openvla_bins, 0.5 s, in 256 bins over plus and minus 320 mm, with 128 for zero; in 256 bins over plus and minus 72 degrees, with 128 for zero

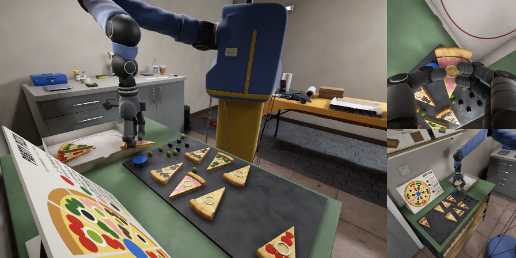R -214 48 664, -2 91 42, -4 -42 91, 17, tips 0 -21 159, 15 19 160, -15 18 160. Base. Camera 394, 2 -91 -41

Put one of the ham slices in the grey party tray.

78 119 147 128 148 137 4 128 128 128 128 128 128 128 128 128 128 128 128
